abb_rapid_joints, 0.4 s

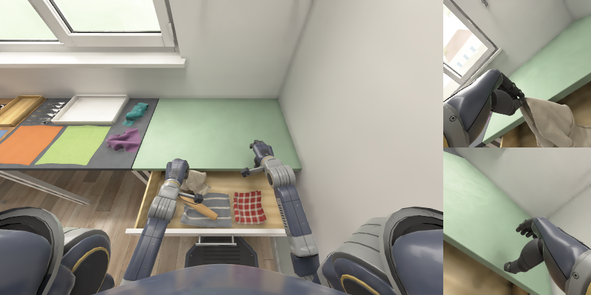R joints -30 -10 21 113 -2 -47 6, 474 -152 908, 34 3 -94, 94 10 34, 80, tips 15 0 124, 21 94 126, 3 95 125, -13 95 122, -27 94 107. L joints -3 -30 -6 119 -23 -22 18, 413 160 906, 51 3 -86, -86 6 -51, 0, tips 17 -39 123, 23 -49 125, 5 -42 123, -12 -54 120, -28 -49 109. Torso joints 645. Base. Head 0 54. Camera 104 0 1496, 58 0 -81, 0 -100 0
T_ROB_R: MoveAbsJ [-30.3,-9.6,20.9,113.0,-1.9,-47.5,6.0], vmax, fine, tool0;
T_ROB_R: g_MoveTo 79.8;
T_ROB_R: Set_thumb [14.7,-0.4,124.4];
T_ROB_R: Set_index [20.8,94.2,125.7];
T_ROB_R: Set_middle [3.5,94.5,125.2];
T_ROB_R: Set_ring [-13.0,95.0,121.7];
T_ROB_R: Set_little [-27.0,94.1,107.3];
T_ROB_L: MoveAbsJ [-3.1,-30.1,-6.4,118.5,-22.7,-22.3,17.7], vmax, fine, tool0;
T_ROB_L: g_MoveTo 0.0;
T_ROB_L: Set_thumb [17.1,-38.6,123.3];
T_ROB_L: Set_index [23.2,-49.3,125.4];
T_ROB_L: Set_middle [5.3,-41.8,122.9];
T_ROB_L: Set_ring [-12.4,-54.3,120.3];
T_ROB_L: Set_little [-27.9,-48.8,109.3];
Set_torso [644.9];
Set_base [0.0,0.0,0.0];
Set_head [0.0,54.3];

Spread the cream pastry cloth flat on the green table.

T_ROB_R: g_MoveTo 79.9;
T_ROB_R: Set_thumb [14.8,-0.1,124.4];
T_ROB_R: Set_index [20.9,94.1,125.6];
T_ROB_R: Set_middle [3.5,94.8,125.2];
T_ROB_R: Set_ring [-13.0,95.3,121.6];
T_ROB_R: Set_little [-27.2,96.2,107.1];
T_ROB_L: MoveAbsJ [-9.4,-30.5,-1.1,123.4,-16.4,-21.1,14.9], vmax, fine, tool0;
T_ROB_L: Set_thumb [17.8,-60.6,113.3];
T_ROB_L: Set_index [18.7,-32.9,118.3];
T_ROB_L: Set_middle [4.8,-40.4,121.7];
T_ROB_L: Set_ring [-12.4,-54.8,120.7];
T_ROB_L: Set_little [-27.8,-49.4,109.3];
Set_base [-0.1,0.0,0.0];
